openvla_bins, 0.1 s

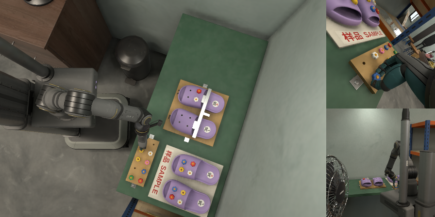R -92 169 1198, 0 16 99, -16 97 -16, 20, tips 13 19 104, 17 52 105, 4 52 105. Base. Camera 1236, 0 -15 -99

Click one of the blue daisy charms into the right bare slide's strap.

128 128 128 128 128 128 13 128 132 127 128 129 128 128 127 128 128 128 128
